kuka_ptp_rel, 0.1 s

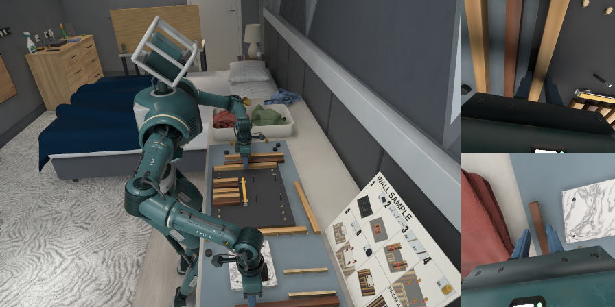R joints 68 97 -83 77 96 -76 -22, 303 -660 85, 0 0 -100, -2 100 0, 32. L joints 66 23 -84 114 -112 96 87, 348 35 52, 1 0 -100, -1 -100 0, 26. Torso joints 378. Base. Camera 263 -1155 858, 1 85 -53, 100 -5 -5

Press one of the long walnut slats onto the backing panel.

R: PTP_REL {A1 0.03, A2 -0.56, A3 0.17, A4 -0.53, A5 -0.13, A6 -0.18, A7 0.05}
L: PTP_REL {A1 0.29, A2 0.06, A3 0.30, A4 0.16, A5 0.42, A6 0.29, A7 0.02}
L: GRIP(36.3)
